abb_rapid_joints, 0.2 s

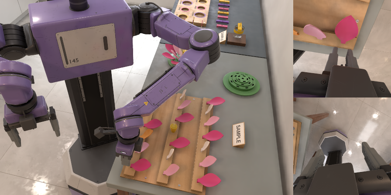R joints 152 47 40 119 -28 -91 76, 421 -212 234, 0 0 -100, 0 -100 0, 94. L joints 97 23 72 97 -57 -85 152, 467 27 57, -4 -5 -100, 83 -56 0, 23. Torso joints 701. Base. Camera 956 -93 840, -66 25 -70, 35 94 1
T_ROB_R: MoveAbsJ [152.0,47.3,40.2,119.0,-28.4,-91.0,76.5], vmax, fine, tool0;
T_ROB_R: g_MoveTo 94.0;
T_ROB_L: MoveAbsJ [97.3,23.2,71.5,96.9,-57.3,-85.0,151.6], vmax, fine, tool0;
T_ROB_L: g_MoveTo 22.7;
Set_torso [700.6];
Set_base [0.0,0.0,0.0];

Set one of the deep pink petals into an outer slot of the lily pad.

T_ROB_R: MoveAbsJ [152.0,47.4,40.1,119.0,-28.4,-91.0,76.5], vmax, fine, tool0;
T_ROB_L: MoveAbsJ [95.2,22.5,69.9,96.0,-60.4,-82.1,150.7], vmax, fine, tool0;
